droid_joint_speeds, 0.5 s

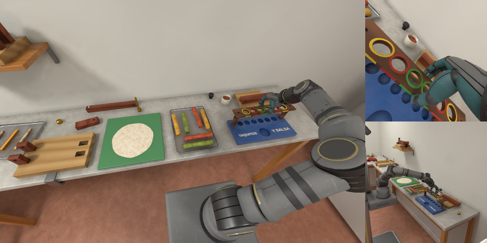R joints 93 47 64 82 -19 46 -39, 450 -349 120, 0 0 -100, 100 1 0, 48, tips 13 8 104, 18 69 105, 3 69 105. Torso joints 522. Base. Head -10 50. Camera 15 144 630, 63 -11 -77, -17 -99 0

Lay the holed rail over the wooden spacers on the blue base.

[0.00, 0.02, -0.01, 0.01, -0.01, -0.02, -0.01, 0.58, 0.000, 0.000, 0.000, 0.000, 0.000, 0.000, 0.000, 0.000, 0.000, 0.000, 0.000, 0.000, 0.000, 0.00, 0.00]
